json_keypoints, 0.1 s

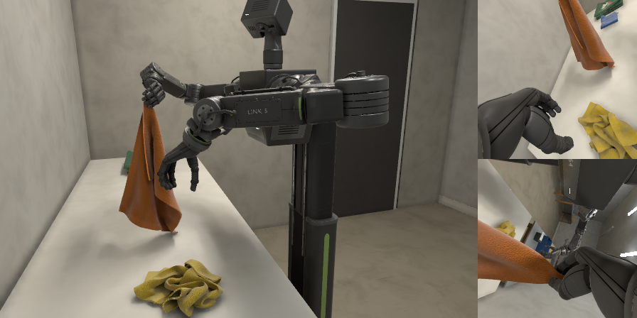R 463 -97 1289, 61 61 -50, -71 71 0, 0, tips 16 39 102, 17 53 106, 2 49 105, -11 44 102, -23 46 92. L 400 290 1124, 0 0 -100, -76 64 0, 43, tips 13 -11 105, 18 -67 106, 3 -68 105, -10 -68 102, -23 -70 92. Base. Camera 481 1050 1372, -27 -93 -24, -96 28 -2
{"right": {"points": [389.4, -170.6, 1348.8, 470.2, -104.4, 1288.8, 456.1, -90.2, 1288.8], "thumb": [16.0, 38.8, 101.6], "index": [16.6, 53.1, 105.5], "middle": [2.3, 49.2, 105.4], "ring": [-10.8, 44.2, 102.2], "little": [-23.5, 45.6, 91.7]}, "left": {"points": [400.1, 290.1, 1243.7, 375.9, 310.6, 1123.7, 424.4, 269.7, 1123.7], "thumb": [12.7, -11.4, 104.6], "index": [17.7, -67.2, 105.6], "middle": [3.4, -67.8, 105.2], "ring": [-10.2, -67.7, 101.9], "little": [-23.0, -69.5, 91.6]}, "base": [0.0, 0.0, 0.000]}

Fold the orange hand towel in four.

{"right": {"points": [389.4, -170.3, 1377.3, 470.2, -104.4, 1317.2, 456.2, -90.2, 1317.2], "thumb": [19.1, 68.5, 81.5], "index": [16.7, 28.8, 94.6], "middle": [3.8, 37.8, 99.9], "ring": [-10.8, 43.8, 102.0], "little": [-23.4, 45.5, 91.7]}, "left": {"points": [400.2, 290.2, 1272.1, 375.8, 310.5, 1152.1, 424.3, 269.7, 1152.1], "thumb": [12.8, -11.7, 104.6], "index": [17.7, -67.0, 105.7], "middle": [3.4, -67.2, 105.2], "ring": [-10.2, -67.9, 101.9], "little": [-22.9, -69.3, 91.6]}}
